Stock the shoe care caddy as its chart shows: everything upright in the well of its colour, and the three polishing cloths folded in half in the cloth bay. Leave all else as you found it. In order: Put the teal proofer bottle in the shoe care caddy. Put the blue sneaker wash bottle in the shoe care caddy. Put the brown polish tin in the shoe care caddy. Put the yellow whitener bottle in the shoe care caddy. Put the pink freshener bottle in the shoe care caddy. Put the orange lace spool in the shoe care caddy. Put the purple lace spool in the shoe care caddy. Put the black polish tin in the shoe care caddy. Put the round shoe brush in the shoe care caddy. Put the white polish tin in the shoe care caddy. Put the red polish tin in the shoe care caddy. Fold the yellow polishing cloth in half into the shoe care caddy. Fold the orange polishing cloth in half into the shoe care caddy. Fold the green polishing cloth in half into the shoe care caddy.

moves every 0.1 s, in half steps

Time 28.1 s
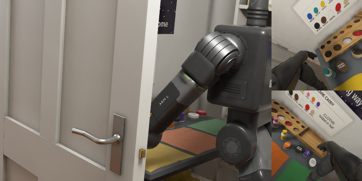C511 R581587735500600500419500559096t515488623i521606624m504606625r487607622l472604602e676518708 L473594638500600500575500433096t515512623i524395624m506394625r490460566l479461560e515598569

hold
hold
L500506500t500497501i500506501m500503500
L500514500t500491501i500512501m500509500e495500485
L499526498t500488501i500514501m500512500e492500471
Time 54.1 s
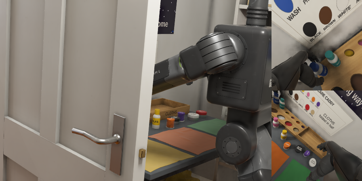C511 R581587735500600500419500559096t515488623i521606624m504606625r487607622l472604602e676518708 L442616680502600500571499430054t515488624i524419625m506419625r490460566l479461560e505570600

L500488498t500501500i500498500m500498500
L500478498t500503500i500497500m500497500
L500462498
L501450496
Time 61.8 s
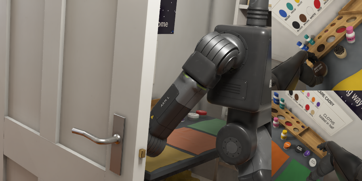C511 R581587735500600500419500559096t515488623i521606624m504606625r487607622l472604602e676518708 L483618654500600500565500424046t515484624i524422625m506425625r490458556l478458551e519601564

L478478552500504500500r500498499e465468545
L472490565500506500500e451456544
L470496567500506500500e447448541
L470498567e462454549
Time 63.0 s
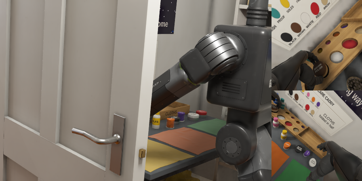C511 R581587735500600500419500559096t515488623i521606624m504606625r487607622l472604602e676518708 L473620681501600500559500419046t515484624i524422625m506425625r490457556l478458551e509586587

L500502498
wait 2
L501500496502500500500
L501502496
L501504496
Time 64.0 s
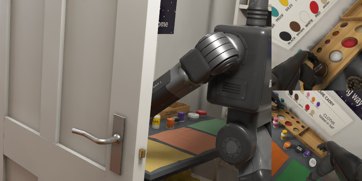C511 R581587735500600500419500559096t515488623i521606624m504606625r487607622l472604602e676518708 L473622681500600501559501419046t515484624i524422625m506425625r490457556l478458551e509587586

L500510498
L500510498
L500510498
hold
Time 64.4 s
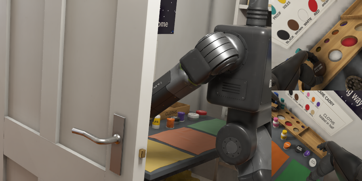C511 R581587735500600500419500559096t515488623i521606624m504606625r487607622l472604602e676518708 L473624681500600501559501419046t515484624i524422625m506425625r490457556l478458551e510587586

hold
hold
Lt501487498i500507499m500507498
Lt500495500i500502500m500502500
Lt500501500i500499500m500499500
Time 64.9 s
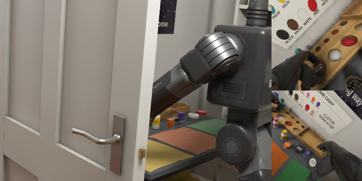C511 R581587735500600500419500559096t515488623i521606624m504606625r487607622l472604602e676518708 L473625681500600501559501419046t515484624i524422625m506425625r490457556l478458551e510587586

Lt500501500i499498500
Lt500502500i500498500m500498500
Lt500502500i500497500m500497500
Lt500505500i500495500m500493500r500501501l500501501
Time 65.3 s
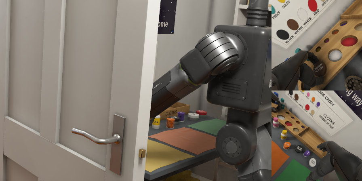C511 R581587735500600500419500559096t515488623i521606624m504606625r487607622l472604602e676518708 L473625681500600501559501419051t515487624i524420625m506423626r490457556l478458551e510587586

Lt500507500i500493500m500491500r500501502
Lt500505500i500495500r500502506l501502505
Li500498500r500501504l500501504
Lr500502507l501502504
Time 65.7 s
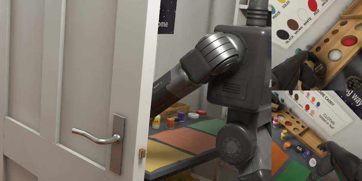C511 R581587735500600500419500559096t515488623i521606624m504606625r487607622l472604602e676518708 L473625681500600501559501419064t515493624i524413625m506414626r490459560l479460555e510587586

Lr500501505l500501505
Lr500501505
Lr500500502
hold
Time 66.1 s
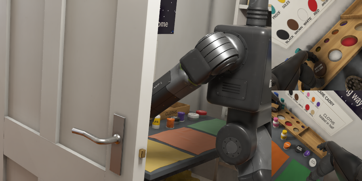C511 R581587735500600500419500559096t515488623i521606624m504606625r487607622l472604602e676518708 L473625681500600501559501419064t515493624i524414625m506414626r490460566l478461559e510587586

hold
Le507504504
Le522514511
Le537520519
Le542520522
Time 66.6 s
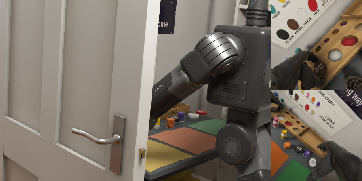C511 R581587735500600500419500559096t515488623i521606624m504606625r487607622l472604602e676519708 L473625681501600501559501419064t515493624i524414625m506414626r490460566l478461559e513590588

Le540516522
hold
hold
L499498498
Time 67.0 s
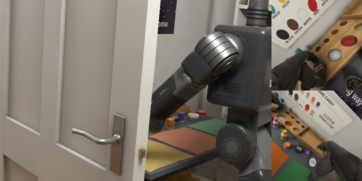C511 R581587735500600500419500559096t515488623i521606624m504606625r487607622l472604602e676518708 L473625681501600501559501419064t515493624i524414625m506414626r490460566l478461559e518592591

hold
hold
L500490498t500498500i500502500m501502500
L500478498t500497500i500501500e490494498
L499462498t501491500i500504500m500504499r500500499l501500499e477486495
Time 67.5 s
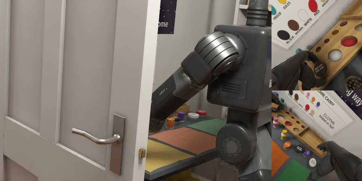C511 R581587735500600500419500559096t515488623i521606624m504606625r487607622l472604602e676518708 L473623681500600501559501419062t515492624i524415625m506415626r490460566l478461559e518591591

L499452496t500499500i500501500m500501500r500500501l501500500e467480490
L506444481500498500500t500493500i500505500m500504500r500500499l500500499e461482474
L517444463500496500500t500502500i500501500m500500501r500500501l500500501e455486455
L528458435500496500500e455496428
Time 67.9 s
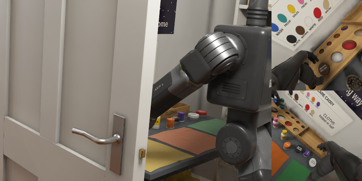C511 R581587735500600500419500559096t515488623i521606624m504606625r487607622l472604602e676518708 L474613678500600501560501420053t515486624i524418625m506418625r490460565l479461559e510588586

L538476416500494500500m500499500e472510419
L543488405499494498500t500502500i500499500
L545490404499494498500
L543488405499494498500
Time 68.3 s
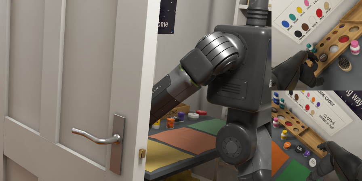C511 R581587735500600500419500559096t515488623i521606624m504606625r487607622l472604602e676518708 L481610662500600501563501422057t515489624i524417625m506417626r490460566l479461560e507592570

L543488405498492500500
L539488411498492500500
L536490418498494500500
L530492431499494498500
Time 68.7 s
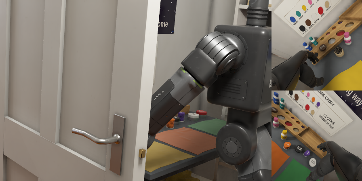C511 R581587735500600500419500559096t515488623i521606624m504606625r487607622l472604602e676518708 L489607645499600501567501426057t515489624i524417625m506417626r490460566l479461560e509596556

L523494444
L516494459
L511496470498498500500
hold
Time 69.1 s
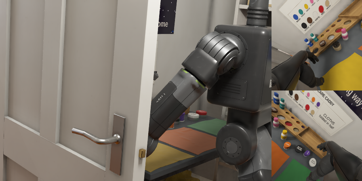C511 R581587735500600500419500559096t515488623i521606624m504606625r487607622l472604602e676518708 L493606636500600500568501427057t515489624i524417625m506417626r490460566l479461560e511597549

hold
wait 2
L499500498
hold
L497502497
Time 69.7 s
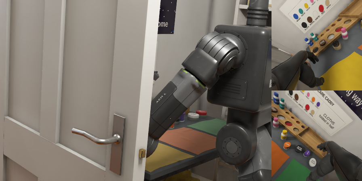C511 R581587735500600500419500559096t515488623i521606624m504606625r487607622l472604602e676518708 L494606635500600500569500427057t515489624i524417625m506417626r490460566l479461560e511597548

hold
hold
hold
hold
Le520516513
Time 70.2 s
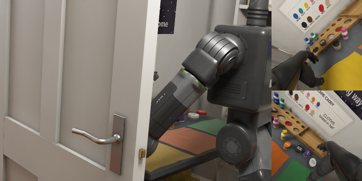C511 R581587735500600500419500559096t515488623i521606624m504606625r487607622l472604602e676518708 L493607635500600500569500427057t515489624i524417625m506417626r490460566l479461560e511597548

Le545534527
Le563544539
Le566540542
Le566534544
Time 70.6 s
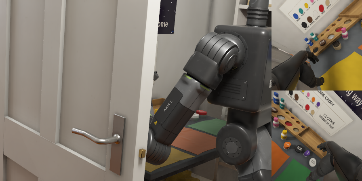C511 R581587735500600500419500559096t515488623i521606624m504606625r487607622l472604602e676518708 L493607635500600500569500427057t515489624i524417625m506417626r490460566l479461560e521604554

Le556526540
hold
hold
hold
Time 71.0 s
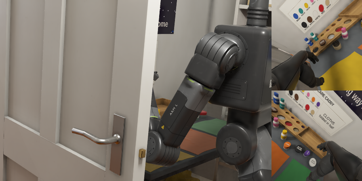C511 R582587735500600500419500559096t515488623i521606624m504606625r487607622l472604602e676518708 L493607635500600500569500427057t515489624i524417625m506417626r490460566l479461560e529607559

L496500493500498500500
L493500488500496500500
L488500481500494500500
L484502474500492500500
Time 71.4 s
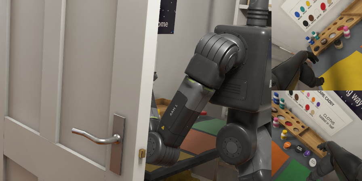C511 R581587735500600500419500559096t515488623i521606624m504606625r487607622l472604602e676518708 L492607633500600500571500429057t515489624i524417625m506417626r490460566l479461560e528607558

L477504466500488500500
L473504459500486500500
L468504453500484500500
L467504449500482500500
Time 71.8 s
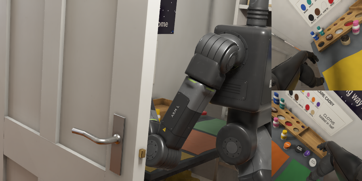C511 R581587735500600500419500559096t515488623i521606624m504606625r487607622l472604602e676518708 L487608625500600500577500436057t515489624i524417625m506417626r490460566l479461560e529607553

L468504452500482500500
L472506454500484500500
L476504464500488500500
L479502468500490500500
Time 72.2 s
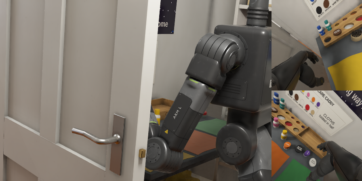C511 R581587735500600500419500559096t515488623i521606624m504606625r487607622l472604602e676518708 L482609617500600500583500444057t515489624i524417625m506417626r490460566l479461560e530608548

L483502476500492500500
L488502483500494500500
hold
hold
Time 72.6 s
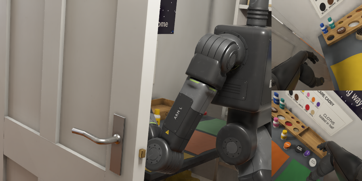C511 R581587735500600500419500559096t515488623i521606624m504606625r487607622l472604602e676518708 L480609614500600500585500447057t515489624i524417625m506417626r490460566l479461560e530607546

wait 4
L498498500
hold
hold
L498500500
hold
hold
Rr500499500
Ri501500500m501500500r500480501l501492504
Ri502500500m502500500r501448487l503463506
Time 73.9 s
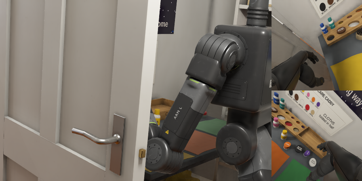C511 R581587735500600500419500559096t515488623i521606624m504606625r487602622l472603603e676518708 L480609614500600500585500447057t515489624i524417625m506417626r490460566l479461560e530607546

Rr502436457l507439486
Ri502500500r502456447l507444457
Rr502484459l505472452
Rr501498485l501496470
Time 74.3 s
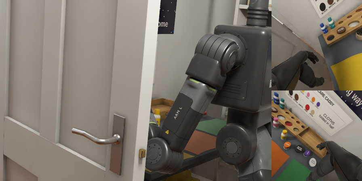C511 R581587735500600500419500559096t515488623i524605624m506606625r490540572l480538570e676518708 L480609614500600500585500447057t515489624i524417625m506417626r490460566l479461560e530607546

Rr500500498l500501493
Rt500502501i500494501m500497500r500500497l500500498
R491500496t500508501i500489501m500492500l500500498
R484500490t500511501i500486501m500488500
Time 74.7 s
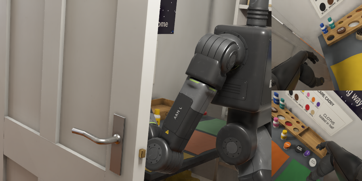C511 R581587735500600500419500559096t515490624i524599625m506603625r490540567l479539561e676519709 L480609614500600500585500447057t515489624i524417625m506417626r490460566l479461560e530607546

R473502483t500512501i500488500m500488500
R464504479500498500500t500512500i500489500m500488500
R453508473t500512500i500490500m500488500
R442510466500496500500t500511500i500496500m500490500
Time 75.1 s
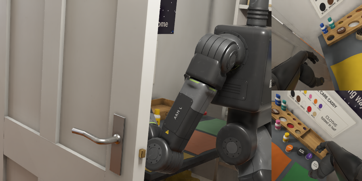C511 R575588731500600500419500558065t515506624i524584626m506588625r490540566l479539559e673528712 L480609614500600500585500447057t515489624i524417625m506417626r490460566l479461560e530607546

R432512457t500505500i500497500m501495500
R425512454500496500500t500501500m501500500
R421512453t500507500i500495500m500497500r500501499l500500499
R421512453502496500500t500501500i500499500m500499500r500501500l501500500
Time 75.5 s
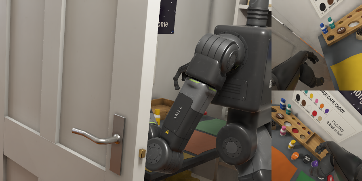C511 R561591723500600499417500556056t515511624i524581626m507583625r490540566l479539559e660550717 L480609614500600500585500447057t515489624i524417625m506417626r490460566l479461560e530607546

R421514451t500506500i500497500m500496500r500500499
R419514450500496500500t500498500i500502500m500500499r500500501l500500501
R419514450500496498500m500501500e401556502
R423514453m500501500e406546497
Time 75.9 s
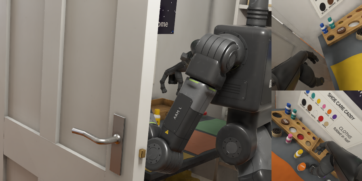C511 R546594714500600499416500554052t515514625i524581626m506581625r490540566l479539560e641564718 L480609614500600500585500447057t515489624i524417625m506417626r490460566l479461560e530607546

R432518457502496500500
R443524464
R461530474
R479534485
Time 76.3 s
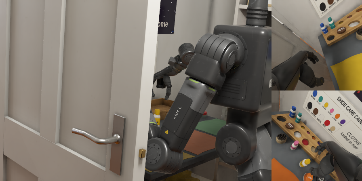C511 R534599707500600500415500553054t515513625i524581626m506581625r490540567l478539560e628571716 L479609614500600500585500447057t515489624i524417625m506417626r490460566l479461560e530607546

R493532494
R499522498
R500512498
hold
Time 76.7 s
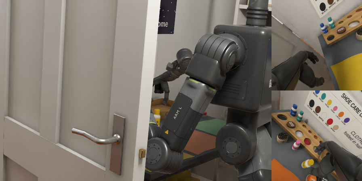C511 R533604707500600500415500553054t515513625i524581626m506581625r490540567l478539560e628574715 L479609614500600500585500447057t515489624i524417625m506417626r490460566l479461560e530607546

hold
hold
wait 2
R500496500
hold
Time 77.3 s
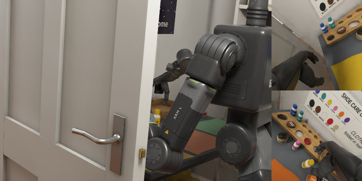C511 R533604707500600500415500553054t515513625i524581626m506581625r490540567l478539560e628574715 L479609614500600500585500447057t515489624i524417625m506417626r490460566l479461560e530607546

hold
hold
R500502498t500502500i500498500m500498500
R500510498t500506500r500500499l500500499
R502520499t500502500l501500500
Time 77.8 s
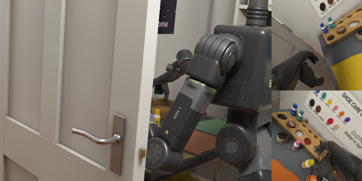C511 R533605707500600500415500553049t515515625i524580626m506580625r490540566l478539559e628574715 L479609614500600500585500447057t515489624i524417625m506417626r490460566l479461560e530607546

R500526498
R500534498
R500540498
R500544500t500499500
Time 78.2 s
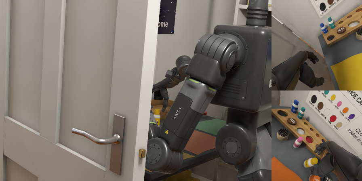C511 R533612707500600500415500553049t515515625i524579626m506580625r490540566l479539560e630576713 L479609614500600500585500447057t515489624i524417625m506417626r490460566l479461560e530607546

R500544500
R500538500
R500532498500498500500
R500524498
